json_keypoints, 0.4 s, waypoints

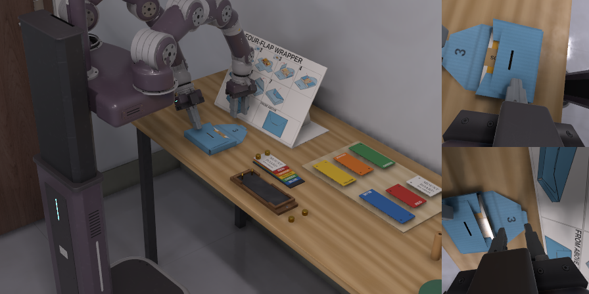R 512 -73 75, -6 1 -100, 99 -12 -6, 36. L 377 -2 41, -6 -53 -85, -99 10 0, 0. Base. Camera -1046 -1660 1312, 58 62 -53, 73 -68 0
{"right": {"points": [518.7, -74.0, 195.3, 484.2, -69.6, 77.1, 539.9, -76.3, 73.9]}, "left": {"points": [383.9, 60.8, 142.3, 367.3, -1.4, 40.5, 387.2, -3.5, 40.5]}, "base": [0.0, 0.0, 0.000]}

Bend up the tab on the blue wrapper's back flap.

{"right": {"points": [531.0, -75.0, 165.1, 496.3, -70.0, 47.0, 552.0, -76.6, 43.7]}, "left": {"points": [382.7, 60.1, 137.6, 365.9, -1.5, 35.5, 385.7, -3.6, 35.5]}, "base": [0.0, -0.2, 0.000]}
